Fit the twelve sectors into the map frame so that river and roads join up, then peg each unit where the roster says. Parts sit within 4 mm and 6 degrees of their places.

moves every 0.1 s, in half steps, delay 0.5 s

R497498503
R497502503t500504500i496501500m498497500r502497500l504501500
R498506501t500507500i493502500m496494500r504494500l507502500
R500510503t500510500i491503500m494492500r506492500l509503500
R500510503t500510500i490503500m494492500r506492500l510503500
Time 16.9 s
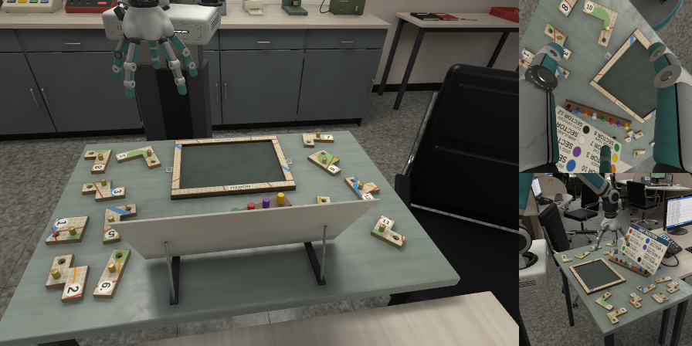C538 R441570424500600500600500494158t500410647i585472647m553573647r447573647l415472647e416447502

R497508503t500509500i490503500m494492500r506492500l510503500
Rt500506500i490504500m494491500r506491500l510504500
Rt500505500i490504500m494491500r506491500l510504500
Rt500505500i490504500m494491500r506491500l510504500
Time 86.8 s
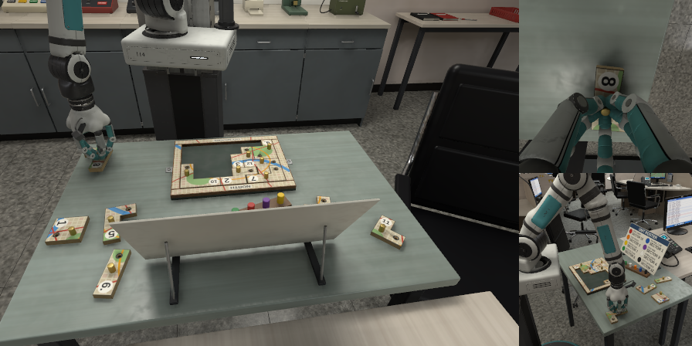C538 R386631436500600500426500567008t500489647i511497647m506510647r492510647l488496646e401474472

R600494525500456500500t500515491
R614500529500452500500
R621500531500448500500
R625498530500446497500
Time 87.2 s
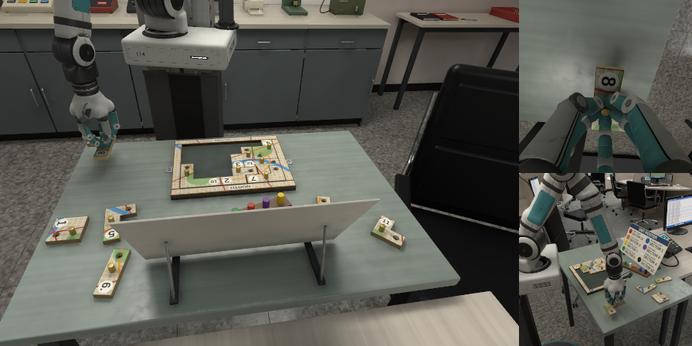C538 R394623438500600500418500557008t500489646i511497647m506510646r492510647l489496646e408468480

R625498530500446497500
R626498532500446497500
R625500533500446497500
R625500533500446497500
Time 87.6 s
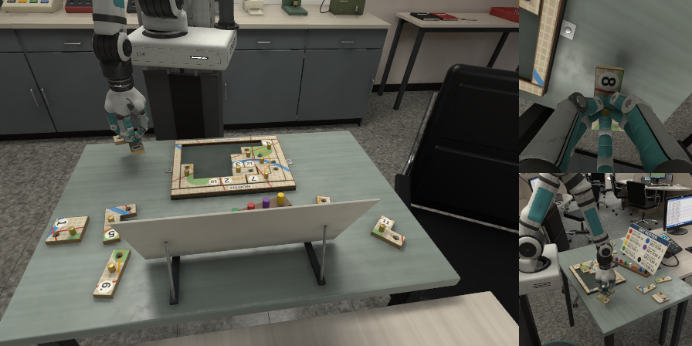C538 R421622445499600500402499520007t500489646i510497647m506510646r493510647l489496646e420465482

R625498533500444497500
R625498533500444497500
R624498532502446499500
R613498528502452499500
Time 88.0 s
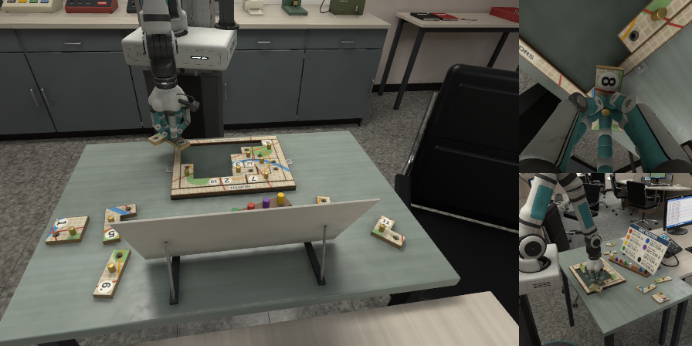C538 R445622450499600500401499485007t500489646i510497647m506510646r493510647l489496646e434465485

R597500525502458496500
R576506519502468496500
R556516513500476497500
R533526508500486497500
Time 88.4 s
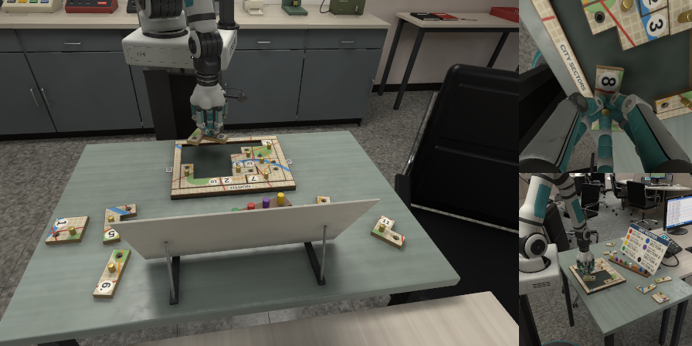C538 R472622457499600500415499447007t500489646i510497647m506510646r493510647l489496646e448466489

R517532504502492499500
R506522500
hold
R498498501499500498500
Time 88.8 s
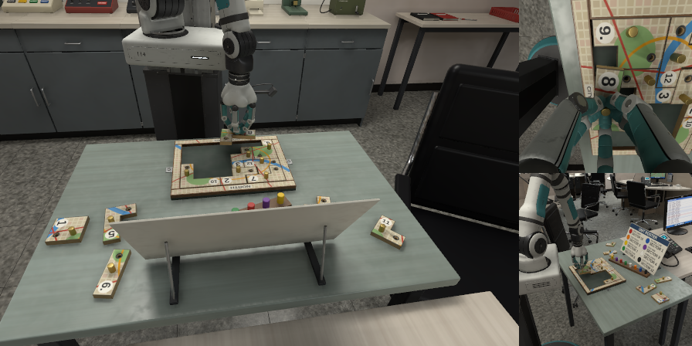C538 R489624462499600500431499428007t500489646i511497647m506510646r493510647l489496646e457469491

hold
hold
R498502501496492501500
R497504503492484499500i478506485m489482487l519508486
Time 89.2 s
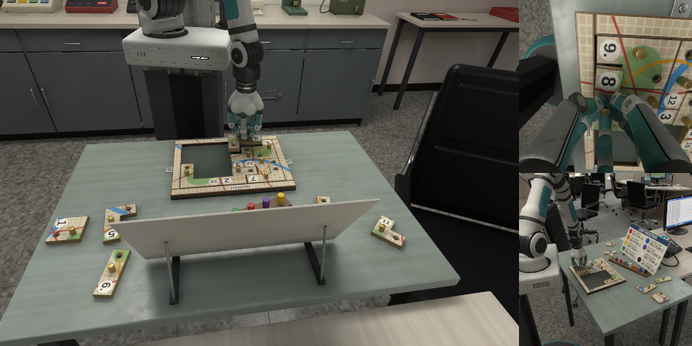C538 R491629462500600501434500425007t500489646i510497647m506510646r493510647l489496646e461472488

hold
R498500501
R499506498
R497514500
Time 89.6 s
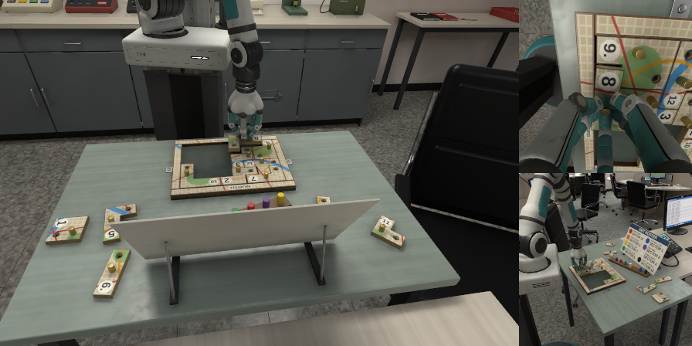C538 R491629462500600499435499424007t500489646i511497647m506510646r493510647l489496646e461472488

R498516501
R498512501
R500506503
R501502504
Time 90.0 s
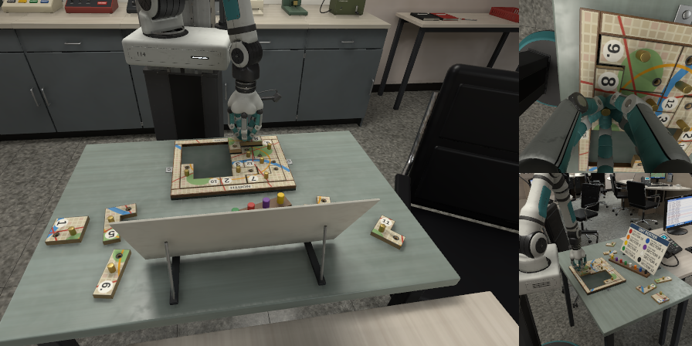C538 R491630462500600496439497421007t500489646i510497647m507510647r493510647l489497646e462473488

hold
hold
hold
R498502501t500507496i488504493m494490494r508491493l510504494
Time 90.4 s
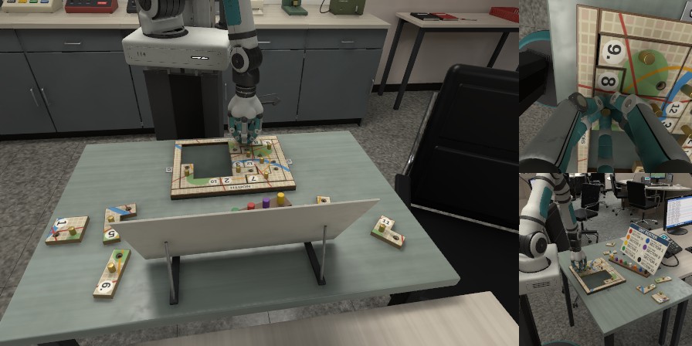C538 R491633462500600497439497421007t500489646i510497647m507510647r493510647l489497646e464475487

R498504501t500500501i499500500m500499500r500499500l501500500
Rt500499500i501500500m500501500r500501500l499500500
R498502501m501501500
R498500501t500499499i501500499r500500499l500500499
Rt500499499m501500499r499501499l499500499
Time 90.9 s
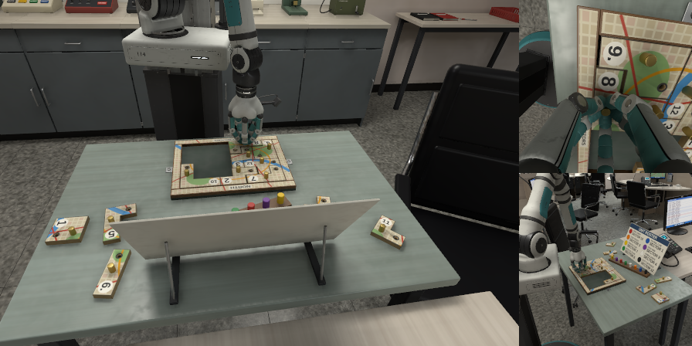C538 R492634462500600496439497421008t500489646i511497647m507510647r493510647l489497646e465475487

R498496501t500495499i505498499m503503499r497504499l495498499
R498488501t500492500i510496499m506507499r495507499l491497500
R497470503t500491501i510496500r495508500l490496501
R496454501i507497500r497505500l494498501
R492456494500498500500t500497500i503499501l498499501
R486468483500494500500
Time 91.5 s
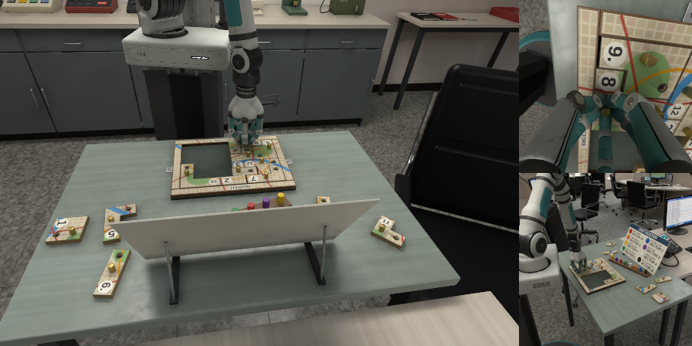C538 R492633462500600496439497421014t500486646i513496647m508512647r491512647l486496646e465475487

R474484469500490500500l501500500
R463494456501486502500i499500500
R451498439501480502500
R441500424500476500500
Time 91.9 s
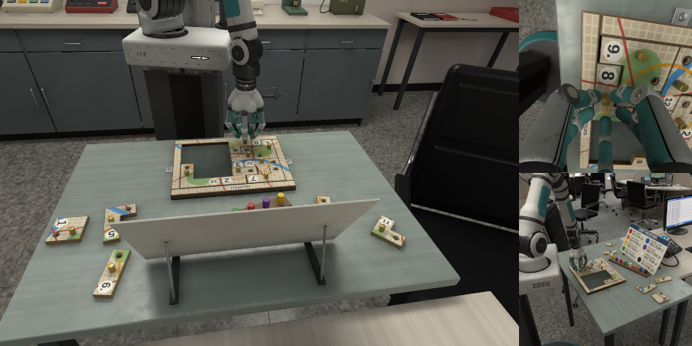C538 R491626462501600496440497420030t500477647i522493646m514518646r486519646l477493646e459470491

R432500413500472500500
R428498409500470500500
R430498405500470500500
R430498405498470501500
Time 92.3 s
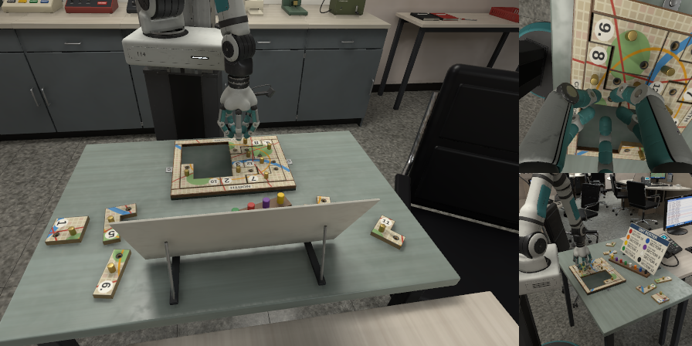C538 R484624453500600497448498414031t500477646i522493647m514519646r486519646l478493647e454469487

R430498405500468503500
R433498405500468503500
R436498402498470501500
R436498402498470501500
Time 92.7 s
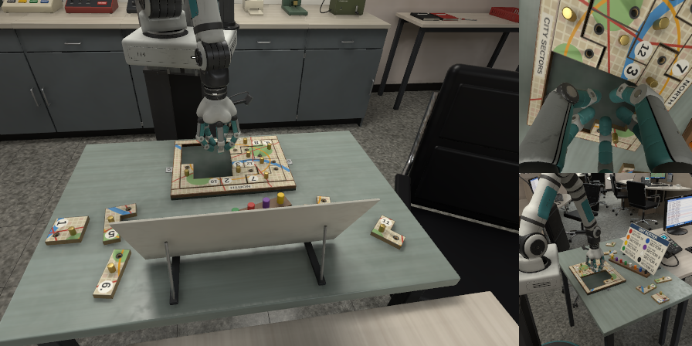C538 R470624433502600498468499405031t500477646i522493647m514519646r486519646l478493647e446472477

R437498401498470501500
R439498400500470500500
R440498398500470500500
R443500396498470501500
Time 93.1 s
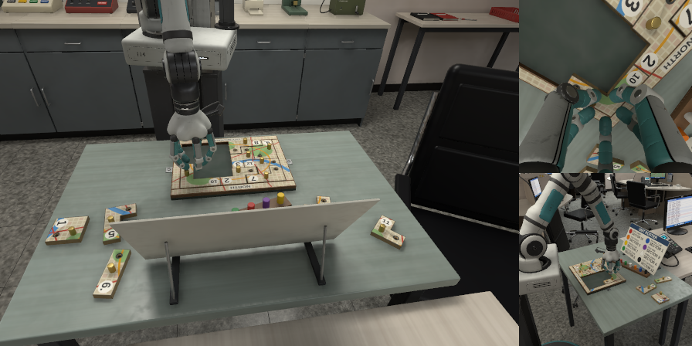C538 R454624409502600499493499400031t500477646i522493647m514519646r486519646l478493647e438477467

R448498395498470501500
R452498394500470503500
R457498393498468501500
R464498392498470501500
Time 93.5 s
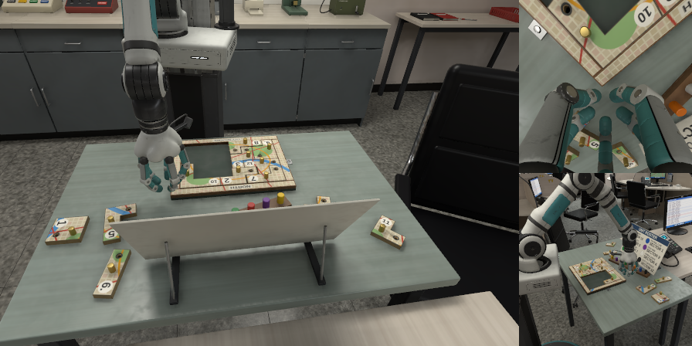C538 R442624390502600500513500401031t500477646i522493647m514519646r486519646l478493647e432485457

R473498400498474501500
R483500412498476501500
R494506431497482500500
R500512450497486500500
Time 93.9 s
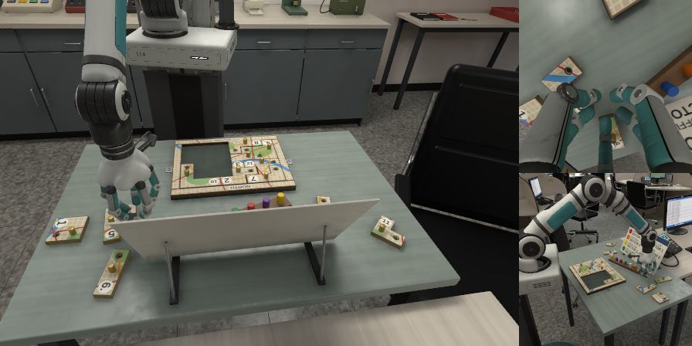C538 R432624366501600501535500406031t500477646i522493647m514519646r486519646l478493647e427498447

R500516469
R500516484498496501500
R499510496
hold
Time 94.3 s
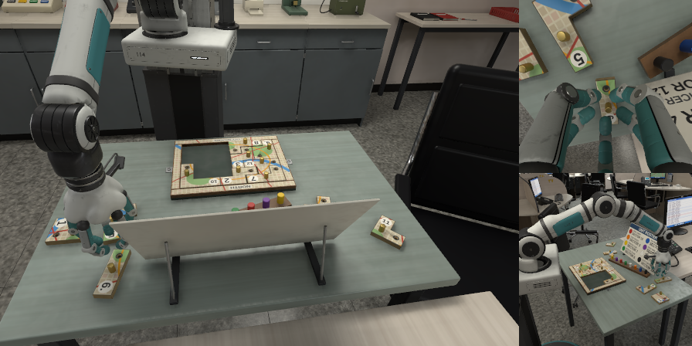C538 R429625347500600501551501414031t500477646i522493647m514519646r486519646l478493647e425516438

hold
hold
R500514503t500503500i496501500m498498500r501498500l503501500
R498528501t500505500i495502500m498497500r502497500l505502500
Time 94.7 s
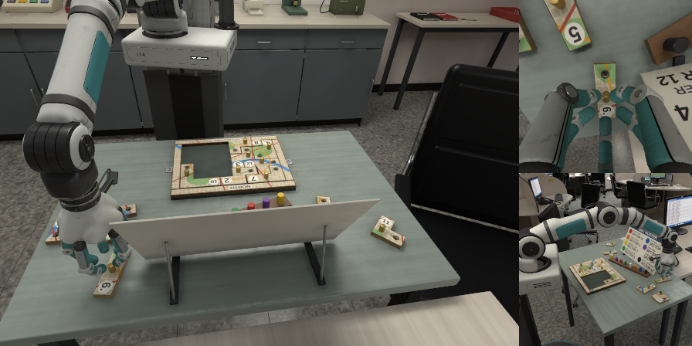C538 R429628342500600501555501416031t500477646i522493647m514519646r486519646l478493647e426524436

R498532501i495502500
R498524501t500505500i495502500m498497500r503497500l505502500
R500514503t500505500i495502500m498497500r503497500l505502500
Rt500505500i494502499m497497500r503497500l505502500
Rt500505500i494502499m497497500r502496500l505502499
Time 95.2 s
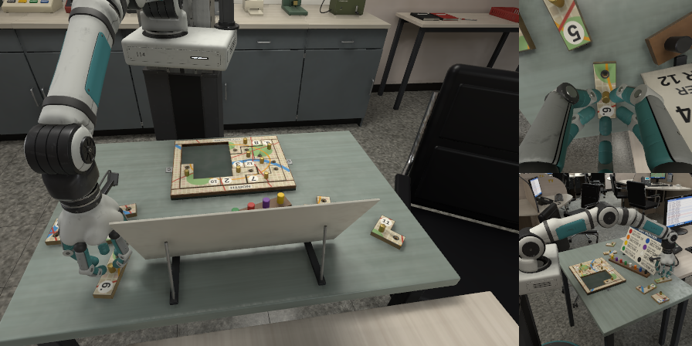C538 R429630343500600500555500416029t500478646i520493647m513518646r487518646l479493647e426527435

Rt500505500i494502499m497496500r502496500l506501499
Rt500505500i499500500r502496500l503501500
Rt500505500m497496500r502498500l500499500
Rt500503498i495501497m498497498r502497498l505501497
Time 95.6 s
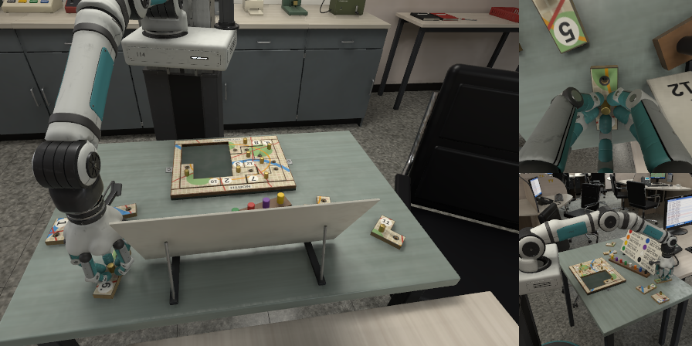C538 R429635342500600500555500416019t500485647i515495647m511515646r490515646l485495647e426529435

Rt500509494i486504493m493490493r507490493l513504492
Rt500514490i479506487m489485487r512484487l520506487
Rt500516490i478506485m488483486r513482486l522507485
R497494503t500515491l521507486
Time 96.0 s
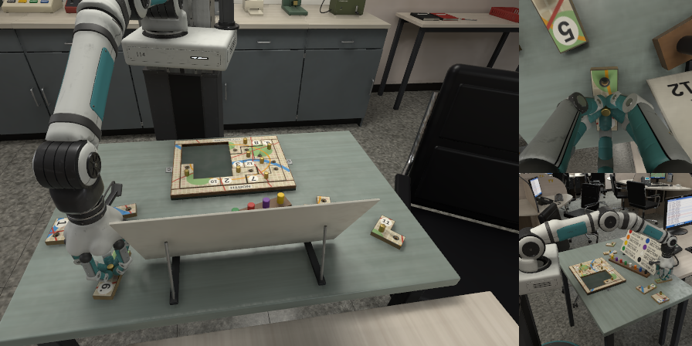C538 R429635342500600500555500416011t500489648i512497647m508512647r491512647l487496648e426529435

R497478503i479506486m488484487r512483487
R498460504
R493448511499502498500
R487448519499506498500
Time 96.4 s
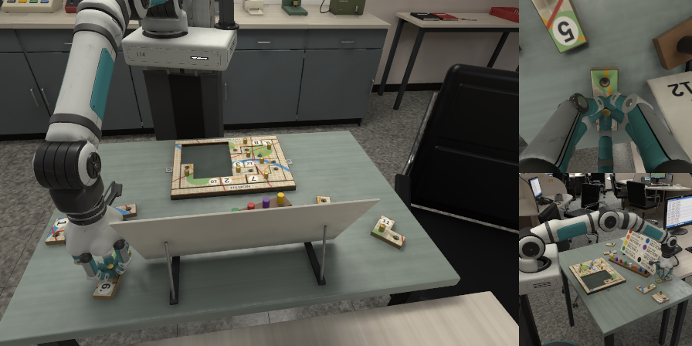C538 R429635342500600500555500416008t500490646i510497647m507510646r492511646l489497646e426529435

R478456537500512500500
R474470556503518500500
R474484577502526499500
R478492595500532500500
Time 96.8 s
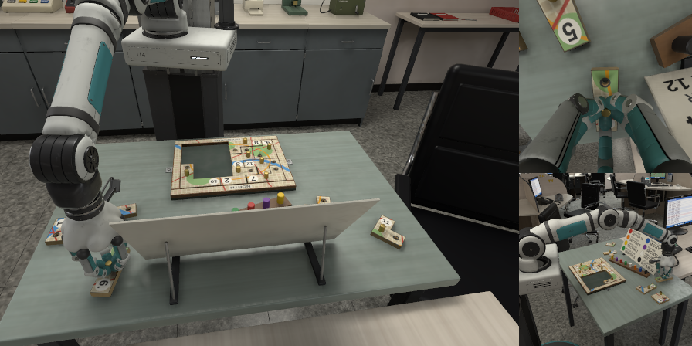C538 R429630343500600500554500416008t500490646i510498646m507510646r492511646l489497646e425523436

R489496611500534500500
R501498619500536500500
R514498622503538500500
R523498620503538500500
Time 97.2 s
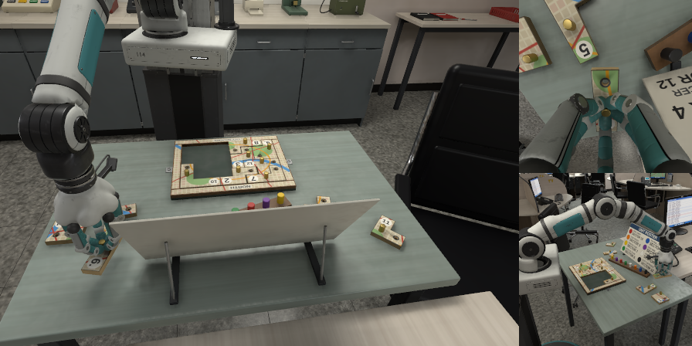C538 R425622351500600500545500411008t500490646i510498646m507510646r492511646l489497646e423507442

R531498618502538499500
R538498617500538500500i479505486l520507487
R544498614503538500500
R547498612502538499500
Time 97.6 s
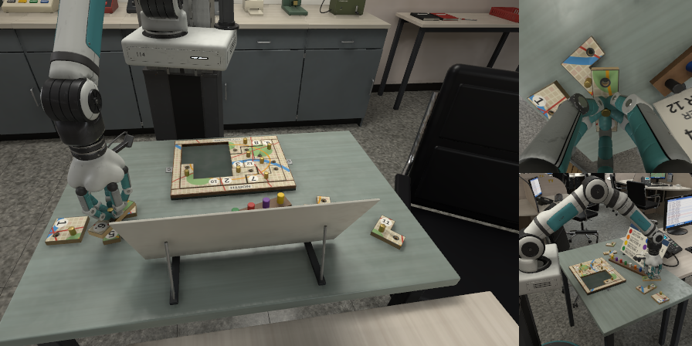C538 R423622375500600499520499402008t500490646i510498646m507510646r492511646l489497646e423489453

R550498609502538499500
R555498608502538499500
R559498607502538499500
R561498606500538500500
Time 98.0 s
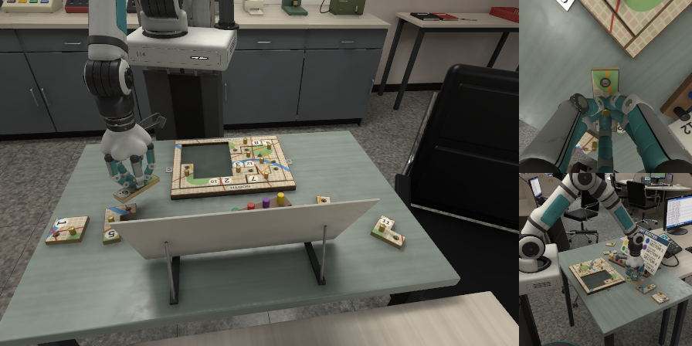C538 R431622400500600499492499400008t500490646i510498646m507510646r492511646l489497646e427478464

R562498605500538500500
R562498602502536499500i479504486l519508487
R558498590502534499500
R550500578502530499500
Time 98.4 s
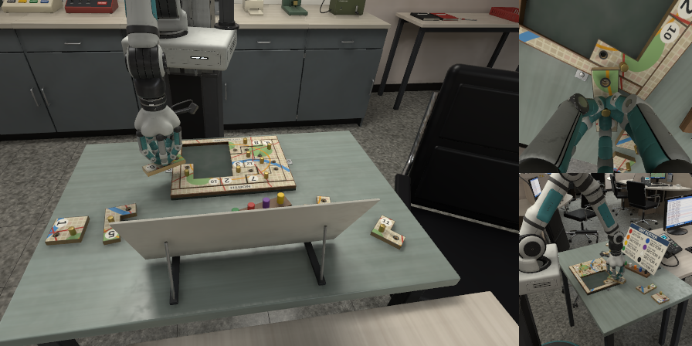C538 R442622423500600500464500407008t500490646i510498646m507510646r492511646l489497646e433471475

R540506560502524499500
R530514545502518499500m487485488
R518526527502510499500
R509532514500504497500
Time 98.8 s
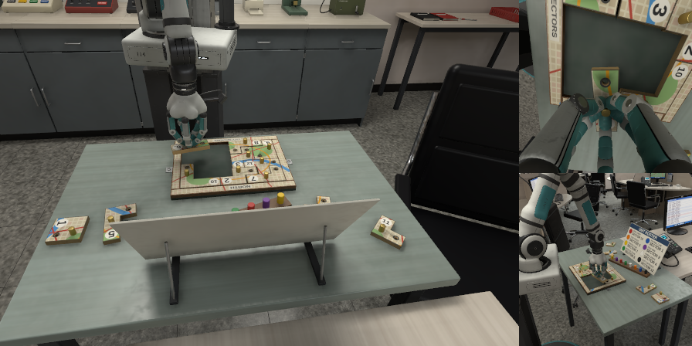C538 R456622445499600499440499420008t500490646i510497646m507510646r492511646l489497646e440466484

R504522505
hold
R498498501500500500500
hold
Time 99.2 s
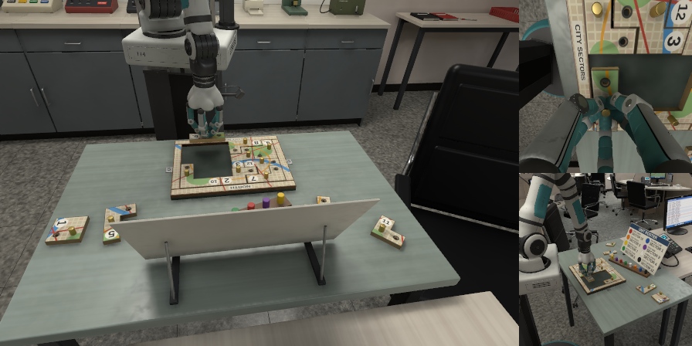C538 R464625457499600500428499430008t500490646i510497646m507511646r492511646l489497646e446467486

hold
R498502501
R499506498502498499500
R499510498
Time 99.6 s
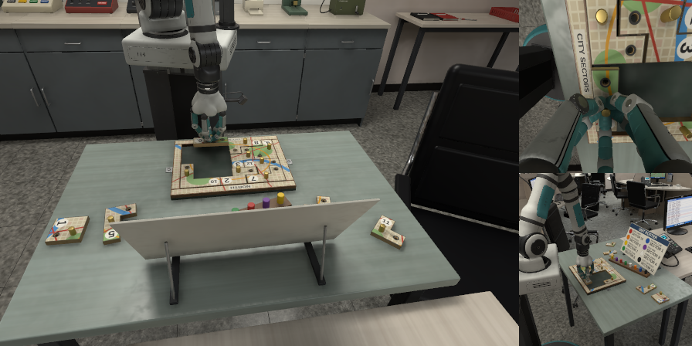C538 R465629458500600500428500431008t500490646i510497646m507511646r492511646l489497646e448469484

R498514501
R498516501
R498512501
R498508504
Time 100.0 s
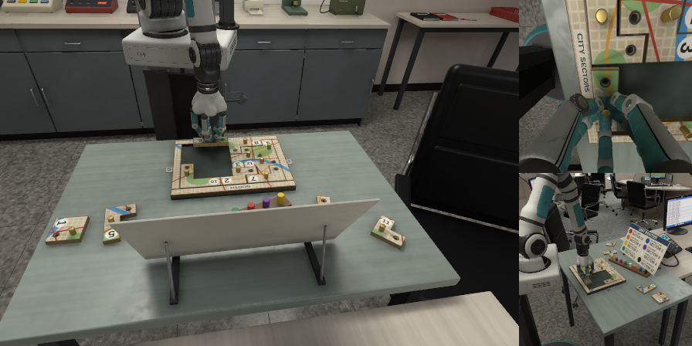C538 R465629458500600500428500431008t500490646i510497646m507511646r492511646l489497646e448469483

R501502507
hold
R500498503
hold
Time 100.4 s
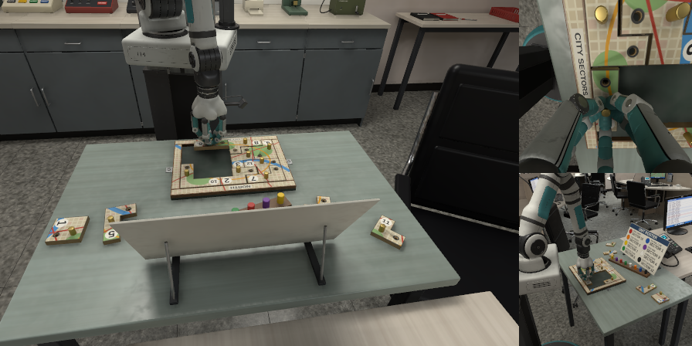C538 R465632457500600501428501431008t500490646i510497646m507511646r492511646l489497646e450472480

hold
R498502501t500507496i489502494m493492494r507491494l510504494
Rt500499500i499500500m500499500r500499500l501500500
Ri501500500m500501500r500501500l499500500
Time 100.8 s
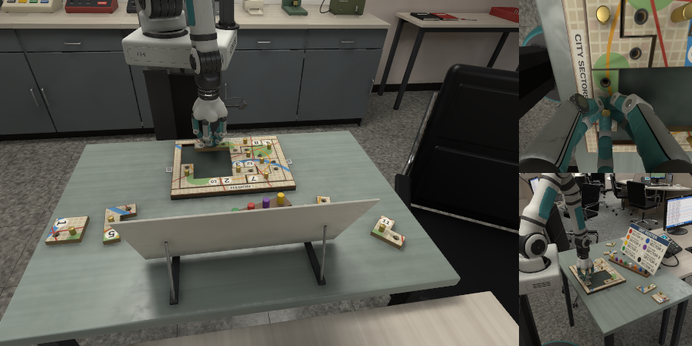C538 R465633458500600501428501431008t500490646i510497646m507511646r492511646l489497646e451472479

Rm500501500
Rt500500499i500500499m500501499r500500499l499500499
R498498501t500499499i501500499r499501499
R497494503t500495499i505498499m503503499r497504499l496498499
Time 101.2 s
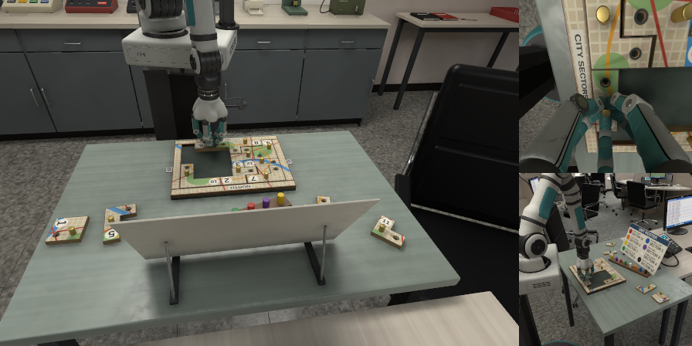C538 R465634458500600501428501431009t500490646i510497647m507511646r492511646l489497646e451472479

R497488503t500491500i510496499m506507500r494508500l491497500
R498470501t500490500i510496500m506508500l491497500
R500454500t500493501i506497501m504505501r497504501l494498501
R506456498500494500500
R515468490500488500500m499499500r501499500
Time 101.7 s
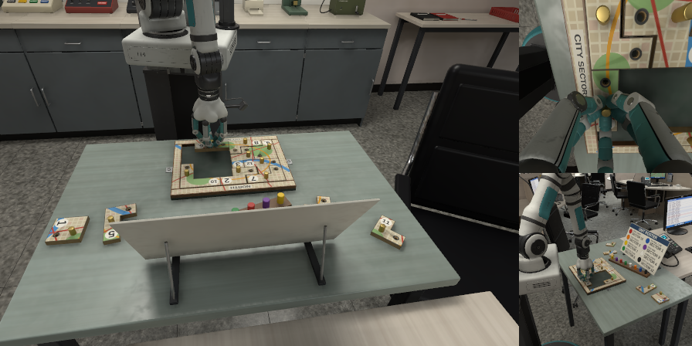C538 R465633458500600501428501431015t500487646i513497646m509513646r490513646l486496646e451472479

R531484474500478500500m499499500
R543496461500466500500
R560500447500454500500
R574498435500446500500
